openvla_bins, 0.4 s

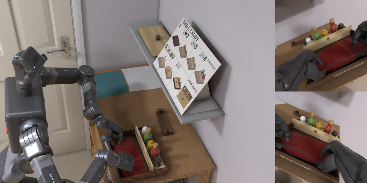R -68 365 1781, -11 53 84, 96 -17 23, 8, tips 15 30 124, 15 63 125, 7 44 74, -10 40 66, -22 39 59. L -114 268 1898, 6 92 39, -96 17 -24, 8, tips 15 -30 124, 15 -64 126, 6 -44 74, -10 -41 66, -22 -39 59. Base. Camera 1468, 2 -77 -64

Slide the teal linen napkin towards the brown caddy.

124 114 115 128 128 128 22 128 128 128 128 128 128 128 128 128 128 128 128 128 128 128 125 114 116 128 128 128 22 128 128 128 128 128 128 128 128 128 128 128 128 128 128 128 128 128 128
